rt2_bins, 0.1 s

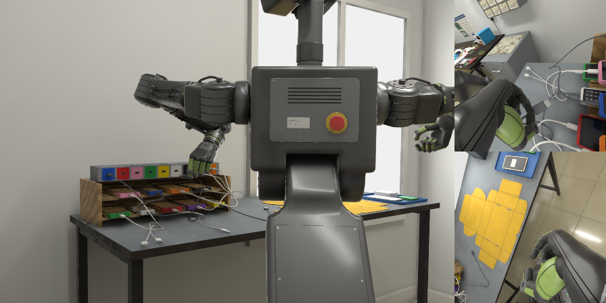R 471 -420 265, -3 91 -42, 55 -33 -77, 8, tips 17 30 107, 18 64 108, 6 44 74, -10 40 66, -21 39 59. L 366 330 142, 3 27 -96, 98 -19 -3, 0, tips 18 -38 105, 19 -49 108, 7 -45 62, -10 -43 56, -22 -42 51. Base. Camera -1056 143 303, 100 5 -5, 5 -100 1

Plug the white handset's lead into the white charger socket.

0 128 128 128 128 128 128 232 128 128 128 128 128 128 128 128 128 128 128 128 128 128 128 134 128 131 129 128 104 254 128 128 128 128 128 128 128 128 128 128 128 128 128 128 128 128 128 128
